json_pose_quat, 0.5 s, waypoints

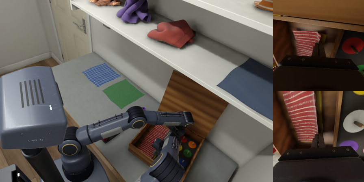R 490 30 836, -11 23 -97, 42 -87 -26, 2. L 643 103 837, -12 23 -97, 43 -86 -26, 2. Base. Camera 68 -296 1835, 40 59 -70, 88 -47 10
{"right": {"position": [0.490, 0.030, 0.836], "rotation": [0.127, -0.967, -0.220, 0.026], "gripper": 0.002}, "left": {"position": [0.643, 0.103, 0.837], "rotation": [0.128, -0.965, -0.228, 0.030], "gripper": 0.002}, "base": [0.000, 0.000, 0.000]}

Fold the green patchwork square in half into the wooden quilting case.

{"right": {"gripper": 0.023}, "left": {"rotation": [0.128, -0.965, -0.228, 0.029], "gripper": 0.023}}
